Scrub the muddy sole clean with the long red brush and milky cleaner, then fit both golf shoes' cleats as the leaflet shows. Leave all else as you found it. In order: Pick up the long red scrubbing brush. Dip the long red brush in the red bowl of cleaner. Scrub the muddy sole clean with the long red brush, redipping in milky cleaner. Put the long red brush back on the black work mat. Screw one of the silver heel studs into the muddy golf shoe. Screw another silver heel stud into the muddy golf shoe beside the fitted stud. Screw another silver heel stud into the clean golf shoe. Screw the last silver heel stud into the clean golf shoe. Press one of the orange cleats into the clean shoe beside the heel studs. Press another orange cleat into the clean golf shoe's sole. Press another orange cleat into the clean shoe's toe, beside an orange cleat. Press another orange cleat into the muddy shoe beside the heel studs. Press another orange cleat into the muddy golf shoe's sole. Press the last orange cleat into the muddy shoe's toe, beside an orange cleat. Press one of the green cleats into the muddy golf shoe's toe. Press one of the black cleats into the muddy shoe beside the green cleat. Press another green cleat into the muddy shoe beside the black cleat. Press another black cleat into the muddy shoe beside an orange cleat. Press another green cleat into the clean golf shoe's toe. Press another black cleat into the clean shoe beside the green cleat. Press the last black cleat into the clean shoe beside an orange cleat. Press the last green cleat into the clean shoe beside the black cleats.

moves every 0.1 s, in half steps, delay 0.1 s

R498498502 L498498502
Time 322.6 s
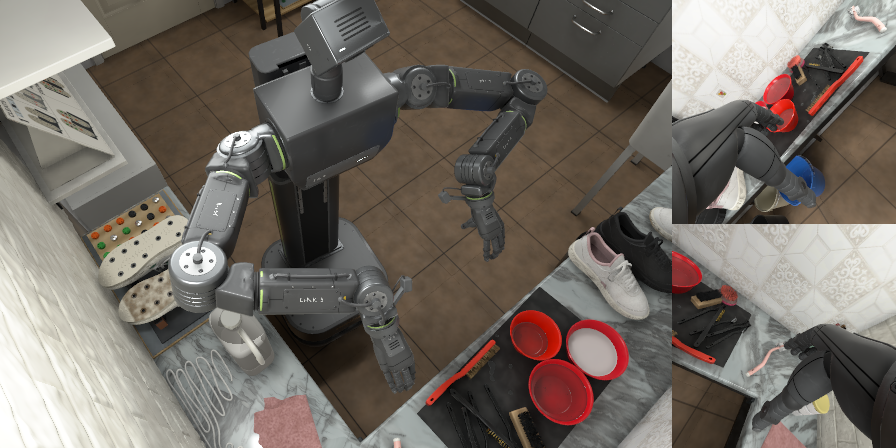C561 R532739306500600500550500413080t513490603i518589604m503590605r489590602l476588586e445684327 L588760384500600500450500587081t513510603i518411604m503410605r489410602l476412586e617720469

Rm500499500
Ri498500500m500484499r500491501l500498501
Ri496500500m500463488r500464495l502480506
Ri496500500m501452468r502446473l505455497
Ri497500500m502463463r502455456l506448474
Rm502482471l504465460
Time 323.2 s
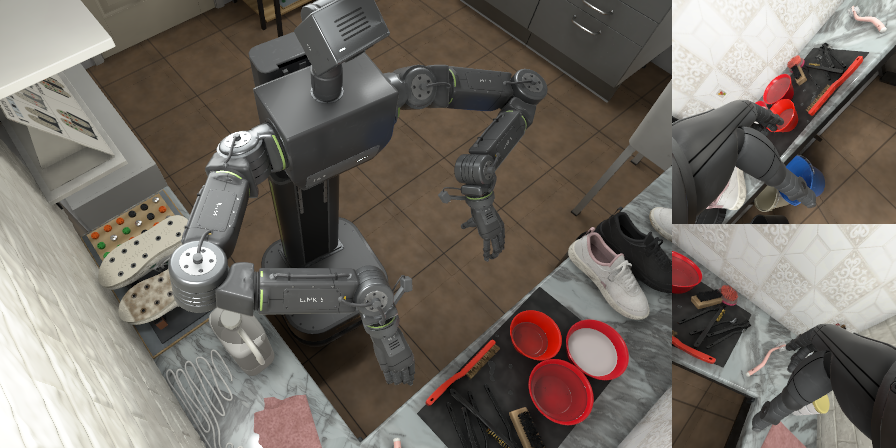C561 R532738306500600500550500413063t513490603i514589604m504541578r491537579l480545584e445684327 L588760384500600500450500587081t513510603i518411604m503410605r489410602l476412586e617720469

Rm501495487
Rm500498494l500499486
Rm500500496r500500498l501500498
Rr500500498l500500498
Li501500500r500509501l500502501
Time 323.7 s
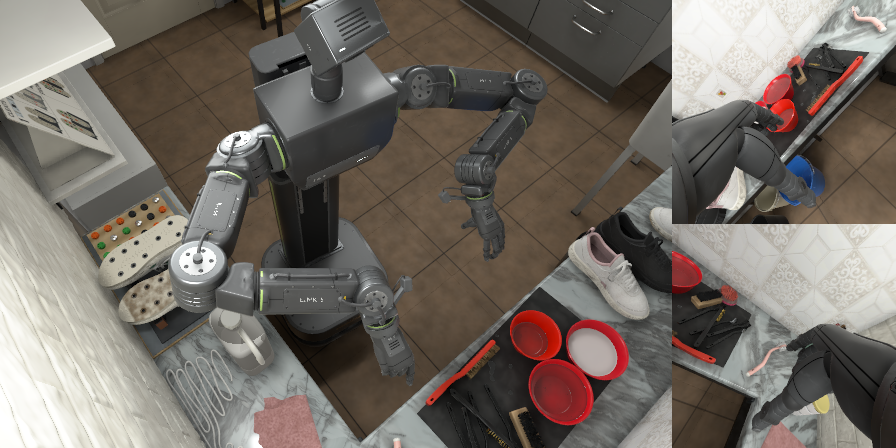C561 R532738306500600500550500413060t513489603i513589604m505536563r491533559l482532552e445684327 L588760384500600500450500587081t513510603i518411604m503410605r489410602l476412586e617720469

Rr500500498 Lm501500500r500536496l502520506
Rr500500498 Li502500500m502500500r502554473l505545497
Lr502546457l506553474
Lr502523461l504535460
Lr501504479
